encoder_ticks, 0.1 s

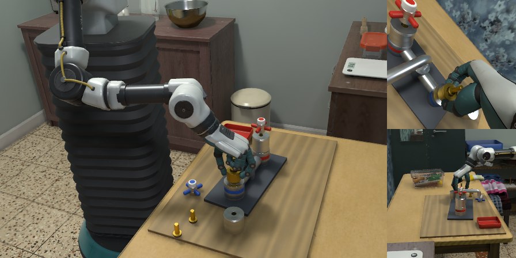R joints 1 38 91 36 -55 3, 454 -454 93, 0 -1 -100, 100 -3 0, 30, tips 15 24 125, 24 69 126, 6 69 126, -10 42 56, -22 41 51. Torso joints 410. Base. Camera 512 -1253 682, -16 85 -50, 99 15 -7
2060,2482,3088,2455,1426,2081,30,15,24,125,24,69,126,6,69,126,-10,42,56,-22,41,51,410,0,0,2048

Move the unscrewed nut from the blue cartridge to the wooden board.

2105,2531,3026,2697,1394,1758,15,17,38,121,23,60,124,6,62,124,-10,41,56,-21,41,51,410,0,0,2048
